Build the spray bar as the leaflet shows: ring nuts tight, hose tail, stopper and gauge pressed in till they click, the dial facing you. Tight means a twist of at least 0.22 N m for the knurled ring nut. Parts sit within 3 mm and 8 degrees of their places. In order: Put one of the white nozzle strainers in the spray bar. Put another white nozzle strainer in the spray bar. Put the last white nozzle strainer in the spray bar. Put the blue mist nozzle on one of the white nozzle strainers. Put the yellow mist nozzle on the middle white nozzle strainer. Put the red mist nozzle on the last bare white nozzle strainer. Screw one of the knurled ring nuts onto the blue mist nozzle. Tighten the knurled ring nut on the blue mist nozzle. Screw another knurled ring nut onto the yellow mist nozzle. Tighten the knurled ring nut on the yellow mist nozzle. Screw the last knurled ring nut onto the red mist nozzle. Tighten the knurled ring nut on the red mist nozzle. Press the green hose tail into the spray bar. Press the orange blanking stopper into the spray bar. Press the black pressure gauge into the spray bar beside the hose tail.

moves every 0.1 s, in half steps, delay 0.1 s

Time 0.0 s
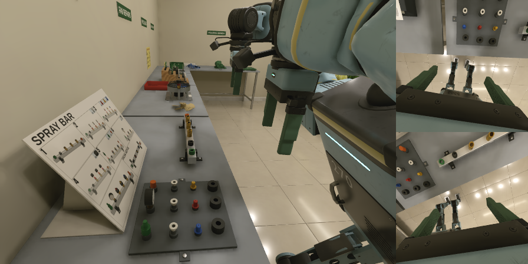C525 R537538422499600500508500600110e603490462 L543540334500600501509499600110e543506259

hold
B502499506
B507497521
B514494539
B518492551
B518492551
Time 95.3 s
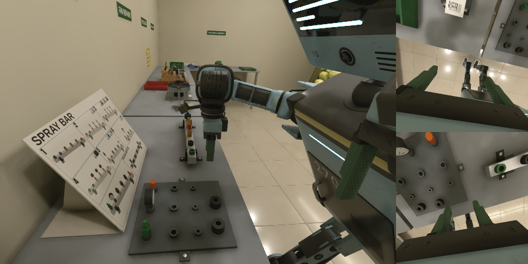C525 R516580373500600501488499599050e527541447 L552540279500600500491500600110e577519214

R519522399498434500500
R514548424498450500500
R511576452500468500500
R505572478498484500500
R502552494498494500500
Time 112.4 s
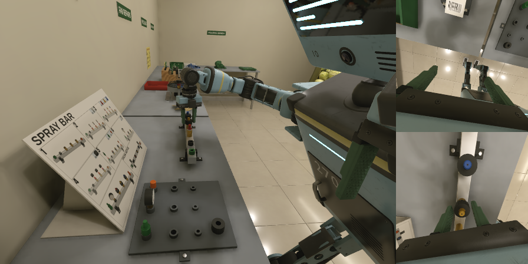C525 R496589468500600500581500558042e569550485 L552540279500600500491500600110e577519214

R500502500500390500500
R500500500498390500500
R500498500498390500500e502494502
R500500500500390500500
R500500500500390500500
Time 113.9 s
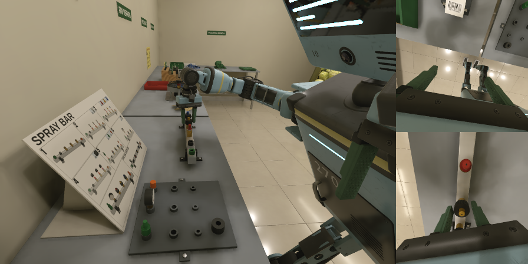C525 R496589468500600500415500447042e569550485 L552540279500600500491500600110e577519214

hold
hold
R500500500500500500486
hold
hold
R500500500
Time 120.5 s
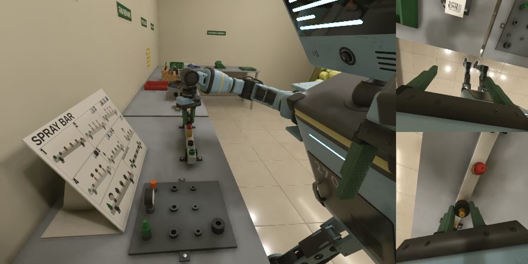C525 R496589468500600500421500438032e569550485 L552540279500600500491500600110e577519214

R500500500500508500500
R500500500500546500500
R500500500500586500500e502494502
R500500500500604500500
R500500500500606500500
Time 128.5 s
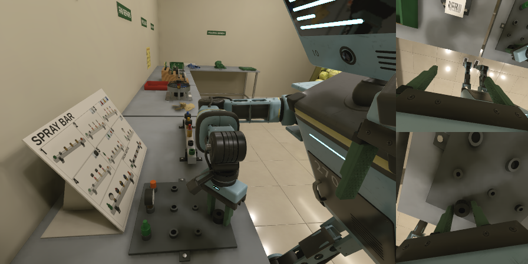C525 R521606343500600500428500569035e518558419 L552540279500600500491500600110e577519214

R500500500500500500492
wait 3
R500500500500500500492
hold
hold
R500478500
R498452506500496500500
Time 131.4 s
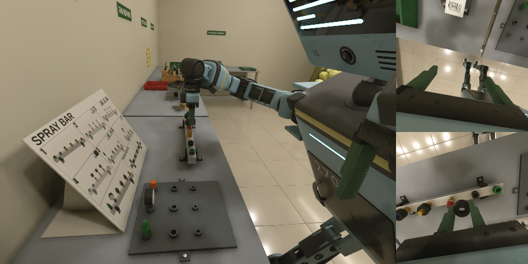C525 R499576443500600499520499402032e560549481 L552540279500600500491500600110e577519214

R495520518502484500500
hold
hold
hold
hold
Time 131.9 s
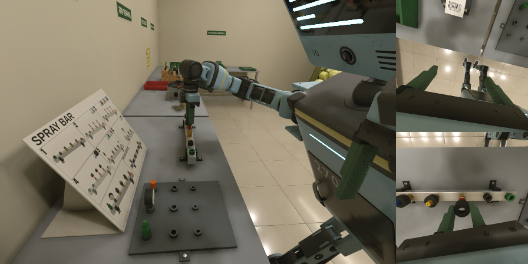C525 R498579447500600500530500405032e561549482 L552540279500600500491500600110e577519214

R500518498
R500534500
R500536500
R500528500
R500524500
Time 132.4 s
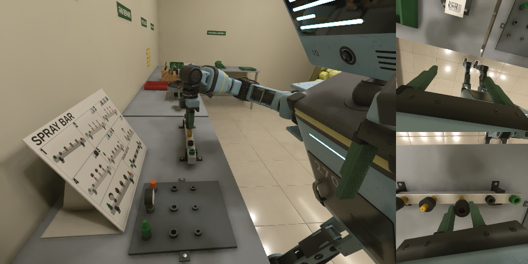C525 R498586447500600500530500405032e562551482 L552540279500600500491500600110e577519214

R500520500
R500512500
hold
hold
R500504500500544500500
R500504500500590500500e502494502
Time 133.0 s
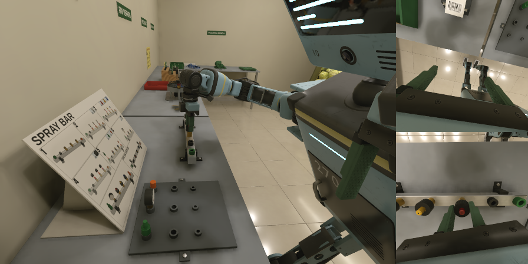C525 R498588447500600500526500403032e563552483 L552540279500600500491500600110e577519214

R500504500500606500500
R500504500500608500500
R500504500500610500500
R500504500500610500500
R500504500500608500500
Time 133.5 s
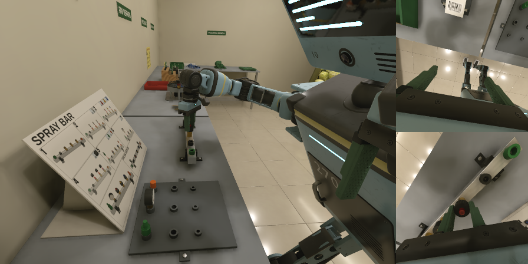C525 R498588447500600500433500426032e563552483 L552540279500600500491500600110e577519214

R500504500502608500500
R500504500502610500500e500496500
R500504500502608500500
R500504500502608500500
R500504500502608500500
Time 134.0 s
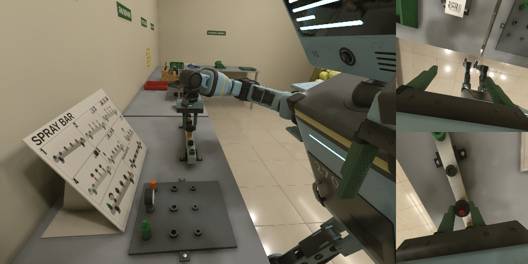C525 R498588447500600500402500518032e563551483 L552540279500600500491500600110e577519214

R500504500502608500500
R500504500502608500500e500496500
R500504500502608500500
R500504500502608500500
R500504500502608500500
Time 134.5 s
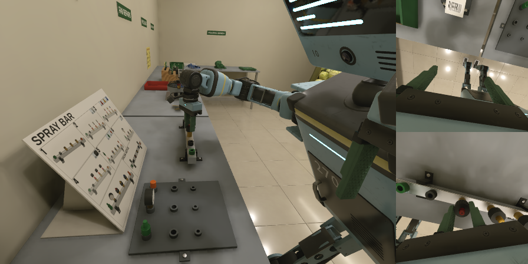C525 R498588447500600499473501596032e563551483 L552540279500600500491500600110e577519214

R500504500502608498500
R500504500502608498500e498494500
R500504500502608498500
R500504500502610498500
R500504500502608498500
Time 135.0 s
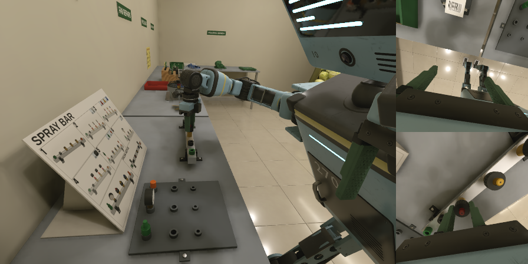C525 R498588447499600499560501580032e563551483 L552540279500600500491500600110e577519214

R500504500502608498500
R500504500502608498500
R500504500502608498500
R500504500500608498500e500496500
R500504500500608498500
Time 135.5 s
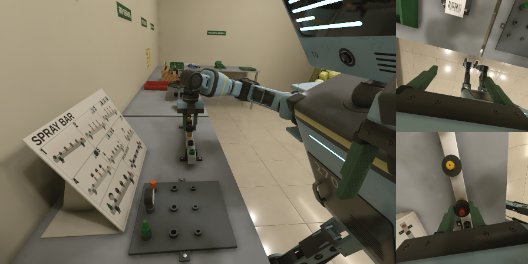C525 R498588447499600500600501491032e563551483 L552540279500600500491500600110e577519214

R500504500500602498500
R500504500500564498500
hold
hold
hold
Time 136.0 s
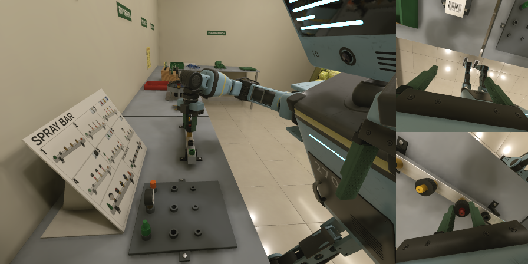C525 R498588447499600500578501437032e563551483 L552540279500600500491500600110e577519214

R500504500500500498510
hold
hold
hold
R500500500498474500500
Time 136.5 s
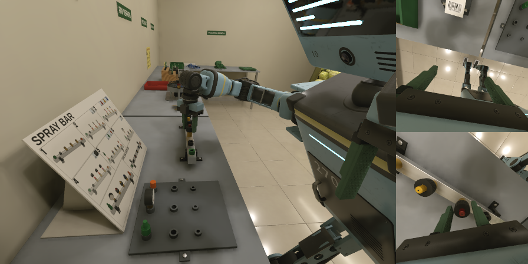C525 R498589447500600500578500437042e563551483 L552540279500600500491500600110e577519214

R500500500498430500500
R500500500500402500500
R500498500500392500500e500498500
R500498500500390500500
R500500500500390500500
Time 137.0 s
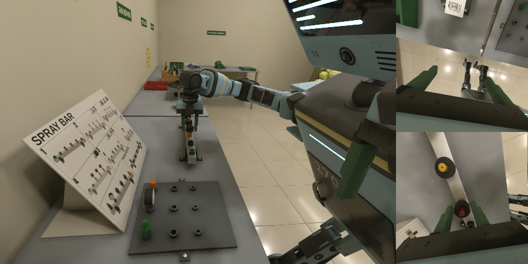C525 R498589447500600500598500518042e563551483 L552540279500600500491500600110e577519214

R500500500500390500500
R500500500498390500500e500496500
R500500500498390498500
R500500500500390500500
R500500500500392500500
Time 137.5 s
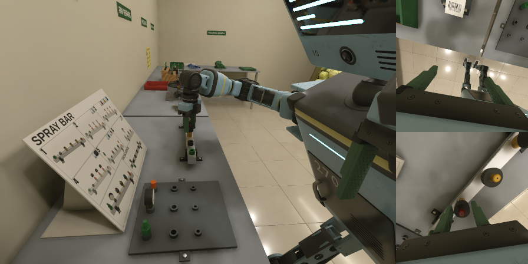C525 R498589447500600500534500594042e563552483 L552540279500600500491500600110e577519214

R500500500500390500500
R500500500500390500500e502494502
R500500500500390500500
R500498500500392500500
R500498500498390500500
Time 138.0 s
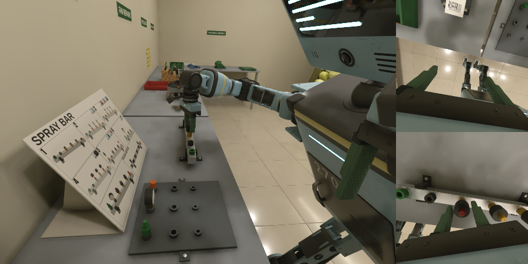C525 R498589447500600500436500577042e563551483 L552540279500600500490500600110e577519214

R500500500498390500500
R500500500500392500500
R500500500500390500500e500494500
R500500500500390500500
R500500500500392500500
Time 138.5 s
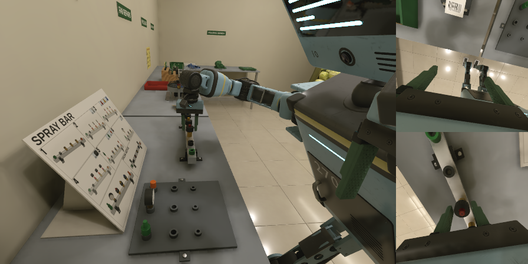C525 R498588447500600500401500484042e563551483 L552540279500600500491500600110e577519214

R500500500500390500500
R500500500500414500500
R500500500500460500500
hold
hold
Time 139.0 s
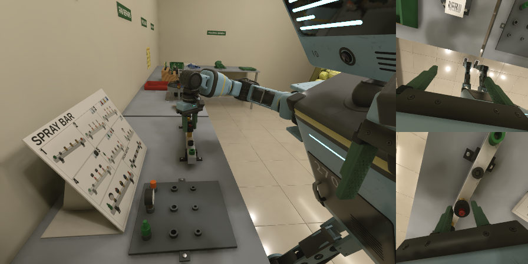C525 R498588447500600500427500431042e563552483 L552540279500600500491500600110e577519214

R500500500500500500486
hold
hold
hold
R500500500500526500500
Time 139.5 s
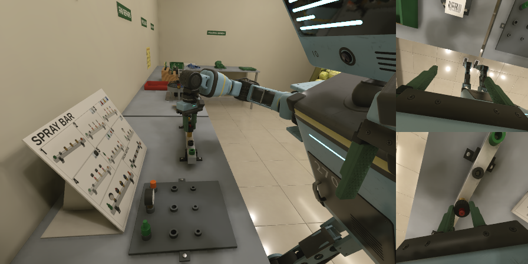C525 R498588447500600500427500431033e563552483 L552540279500600500491500600110e577519214

R500500500500568500493
R500500500500598500504e500496500
R500500500500606500500
R500500500502606500500
R500500500502608500500
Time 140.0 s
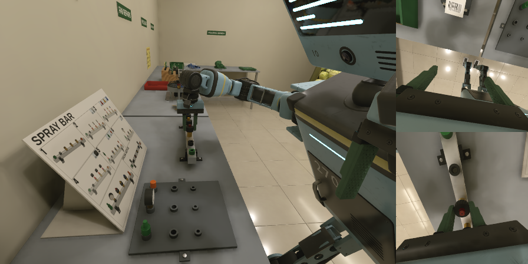C525 R498589447500600500400500508033e563552483 L552540279500600500491500600110e577519214

R500500500500608500500
R500500500500608500500e500496500
R500500500502608500500
R500500500502608500500
R500500500502608500500
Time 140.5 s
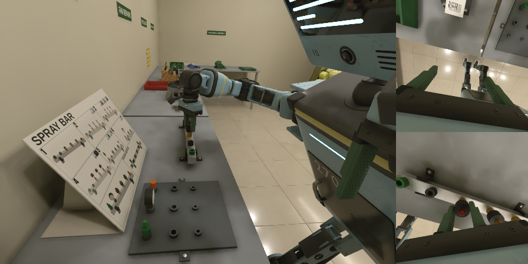C525 R498589447500600500456500590033e563552483 L552540279500600500491500600110e577519214

R500500500502608500500e502496502
R500500500502608500500
R500500500502608500500
R500500500502606500500
R500500500502608500500
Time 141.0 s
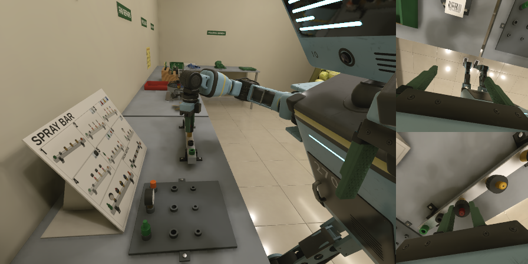C525 R498589447500600499553501585033e563552483 L552540279500600500491500600110e577519214

R500500500502608500500
R500500500502608498500e496494498
R500500500502608498500
R500500500502608500500
R500500500500608500500
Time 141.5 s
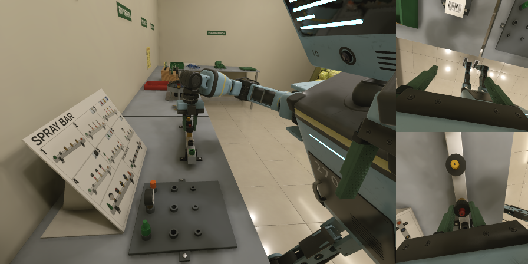C525 R498589447500600500600500499033e563551483 L552540279500600500491500600110e577519214

R500500500500608500500
R500500500500584500500
R500500500500540500500
hold
hold
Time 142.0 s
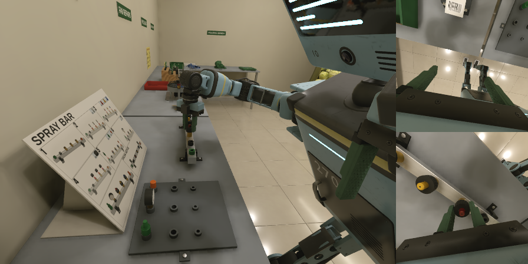C525 R498589447500600500583500444033e563552483 L552540279500600500491500600110e577519214

R500500500500500500510
hold
hold
hold
R500500500500492500500
R500500500500454500500e500496500
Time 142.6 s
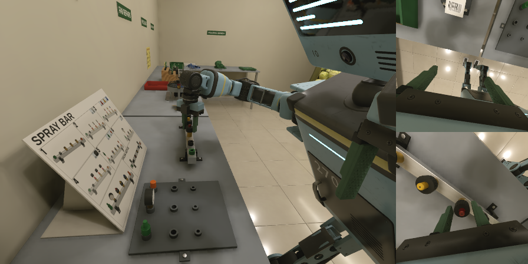C525 R498589447500600500583500444043e563552483 L552540279500600500491500600110e577519214

R500500500500412500500
R500500500500394500500
R500500500500390498500
R500500500500390498500e498494500
R500500500498390500500
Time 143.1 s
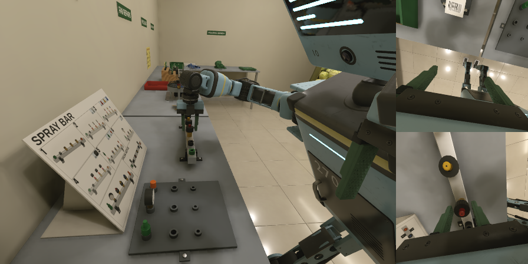C525 R498589447500600500596500526043e563551483 L552540279500600500491500600110e577519214

R500500500498390500500
R500500500500390500500
R500500500500390500500
R500500500500390500500
R500500500500390500500e500496500
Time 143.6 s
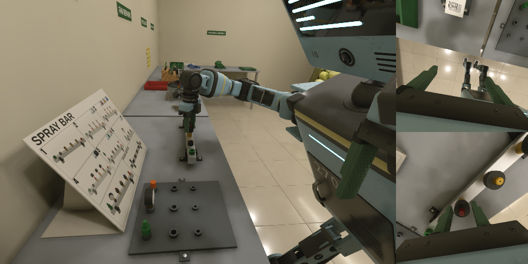C525 R498589447500600500526500597043e563552483 L552540279500600500491500600110e577519214

R500500500500392500500
R500500500498392500500
R500502500498390500500
R500500500500390500500
R500500500500390500500e496496498
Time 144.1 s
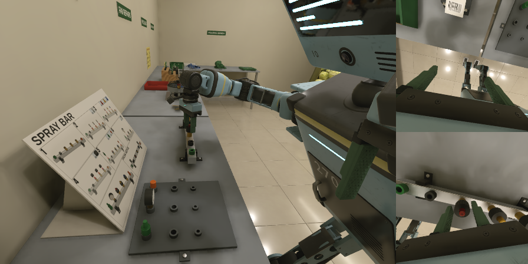C525 R498589447500600500430500571043e563552483 L552540279500600500491500600110e577519214

R500500500500390500500
R500500500500392500500
R500502500500390500500
R498500500500390500500
R500500500500390500500e500496500
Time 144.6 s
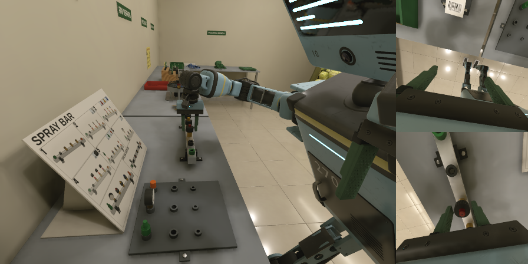C525 R498589447500600500403500475043e563552483 L552540279500600500491500600110e577519214

R500500500498398500500
R500500500498438500500
R500500500500478500500
hold
R500500500500500500485
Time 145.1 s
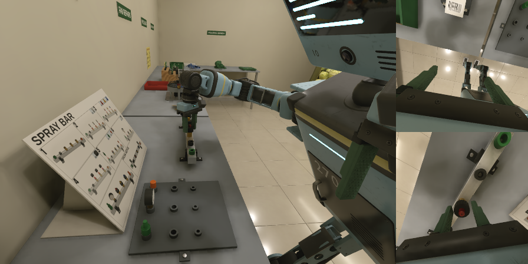C525 R498589447500600500434500425043e563552483 L552540279500600500491500600110e577519214

hold
hold
hold
R500500500500508500500
R500500500500546500493
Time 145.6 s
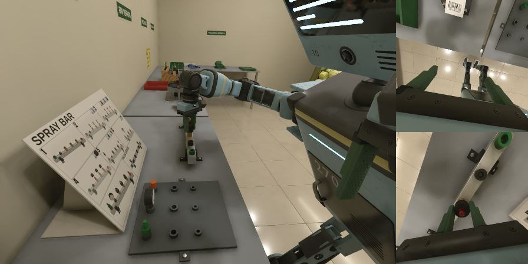C525 R498589447500600500432500427033e563552483 L552540279500600500491500600110e577519214

R500500500502586500504
R500500500502604500500
R500500500500608500500e500496500
R500500500500608500500
R500500500502608500500
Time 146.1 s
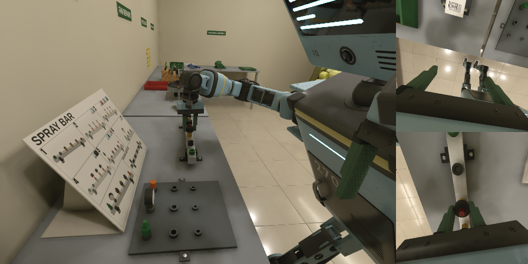C525 R498589447500600500400500500033e563551483 L552540279500600500491500600110e577519214

R500500500502608500500
R500500500500608500500e502496502
R500500500500608500500
R500500500500608500500
R500500500502608500500
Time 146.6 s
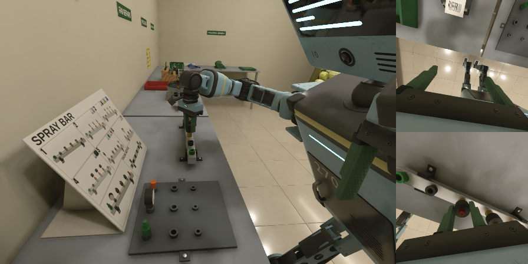C525 R498589447500600500448500585033e563552483 L552540279500600500490500600110e577519214

R500500500502608500500
R500500500502608500500
R500500500502608500500e500494500
R500500500502608500500
R500500500502608500500
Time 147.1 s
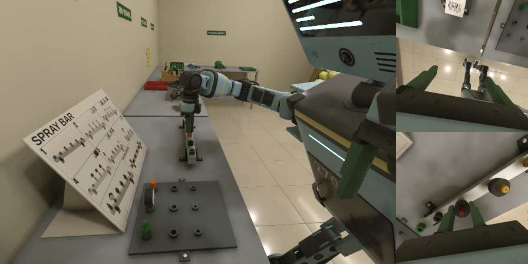C525 R498589447500600500546500589033e563551483 L552540279500600500491500600110e577519214

R500500500502606500500
R500500500502608500500
R500500500502608498500
R500500500500608498500e498492500
R500500500500608500500
